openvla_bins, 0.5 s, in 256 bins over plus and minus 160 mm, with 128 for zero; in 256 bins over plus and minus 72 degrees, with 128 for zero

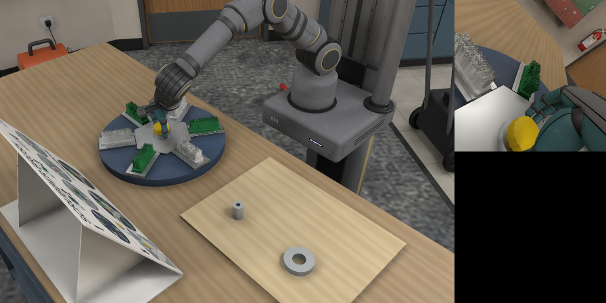R -171 -63 1138, 1 77 63, -42 -57 70, 51, tips 13 8 104, 18 71 105, 3 71 105. Base. Camera 726, 0 -77 -63

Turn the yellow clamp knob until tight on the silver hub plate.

129 128 128 128 52 66 161 128 128 128 128 128 128 128 128 128 128 128 128
